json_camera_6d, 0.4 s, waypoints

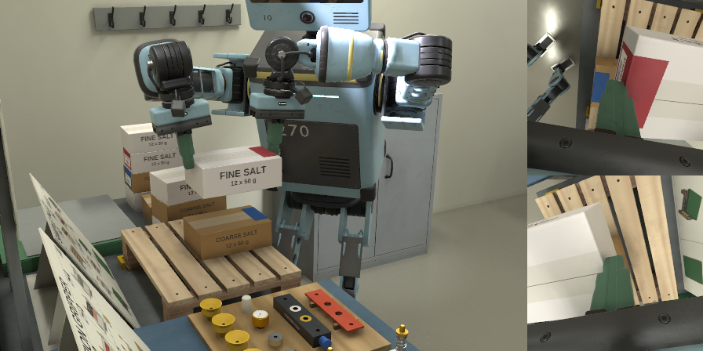R -154 -27 1211, 12 93 34, -92 23 -31, 0. L 21 -55 1286, -9 96 27, -92 3 -40, 0. Base. Camera 1453, -1 -95 -31
{"right": {"position": [-0.154, -0.027, 1.211], "rotation": [0.370, 0.275, -0.887, -0.921, 0.232, -0.312], "gripper": 0.000}, "left": {"position": [0.021, -0.055, 1.286], "rotation": [0.391, 0.282, -0.876, -0.916, 0.030, -0.399], "gripper": 0.000}, "base": [0.000, 0.000, 0.000]}

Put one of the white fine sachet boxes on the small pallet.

{"right": {"position": [-0.143, -0.031, 1.213], "rotation": [0.380, 0.271, -0.884, -0.913, 0.262, -0.313], "gripper": 0.000}, "left": {"position": [0.015, -0.058, 1.283], "rotation": [0.390, 0.281, -0.877, -0.913, -0.004, -0.407], "gripper": 0.000}, "base": [0.001, -0.003, 0.028]}
